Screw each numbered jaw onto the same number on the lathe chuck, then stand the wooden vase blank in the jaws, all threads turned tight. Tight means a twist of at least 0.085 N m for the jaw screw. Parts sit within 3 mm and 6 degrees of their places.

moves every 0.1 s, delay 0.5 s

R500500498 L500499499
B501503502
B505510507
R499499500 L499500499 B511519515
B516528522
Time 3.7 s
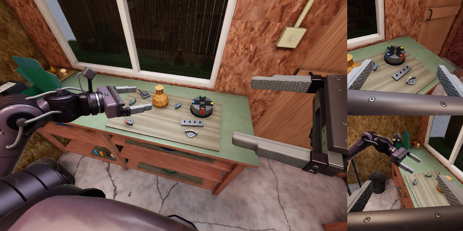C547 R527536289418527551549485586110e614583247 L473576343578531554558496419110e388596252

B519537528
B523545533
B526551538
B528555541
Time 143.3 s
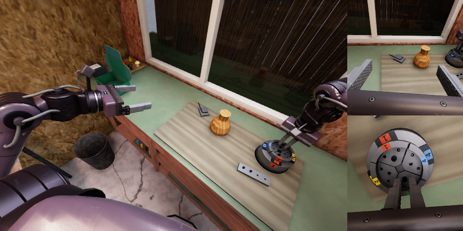C547 R619629327500600500436501577013e616541255 L473575343578531554558496419110e387595252

R482499489500456500500e499490497
R481501488500456500500e500493497
R482502488500456500500e500493497
R482503488500456501500e499493498
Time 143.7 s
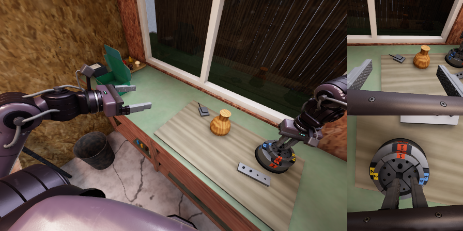C547 R613627323501600500405501532018e617537252 L473575343578531554558496419110e387595252

R482504488499456501500e498493499
R483504488500457500500
R482506489500456500500e501501499
R483507489500456500500e502505500
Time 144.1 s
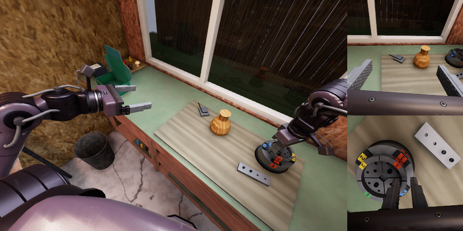C547 R604628318501600500409501458018e617533249 L473575343578531554558496419110e388595252

R484508489500456500500e500501501
R485509490500456500500e501505501
R485510490500457500500e502507501
R486511490500458501500
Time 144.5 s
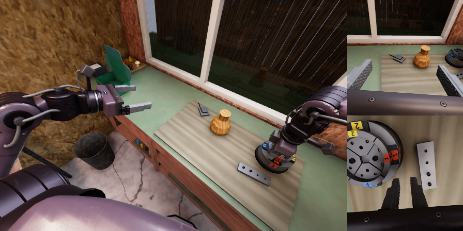C547 R597629314501600500447500415018e617530248 L473575343578531554558496419110e387595252

R489513492500460501500e500506504
R491517493500468500500e501512505
R493520495501478500500
R496517497501488500500
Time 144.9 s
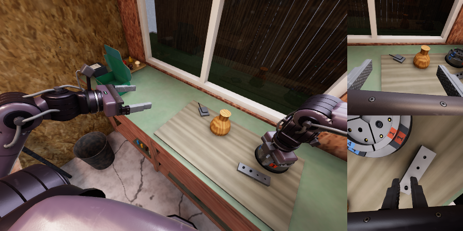C547 R590633310501600500512500401018e618532248 L473575343578531554558496419110e387595253

R499512498
R500506499500500500500
hold
hold
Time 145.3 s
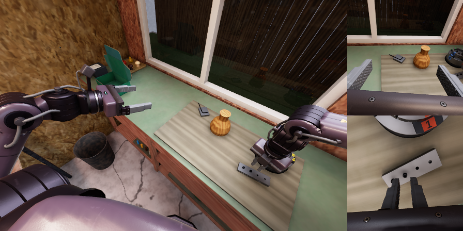C547 R585640307500600500561500421018e618536249 L473575343578531554558496419110e388595252

hold
R501502499
R501506499
R500509499
